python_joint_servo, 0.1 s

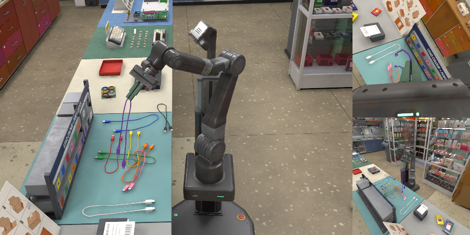R joints 45 -10 72 -8 73 -31, 253 -327 449, 41 -60 -69, -37 -80 47, 3. Torso joints 315. Base. Camera 1596 -13 1228, -83 -8 -54, -8 100 -3
arm.servo_j([0.785, -0.182, 1.259, -0.139, 1.268, -0.544])
arm.gripper.move(0.003)
torso.move(0.315)
base.move(0.000, 0.000, 0.000)

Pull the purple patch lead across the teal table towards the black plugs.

arm.gripper.move(0.000)
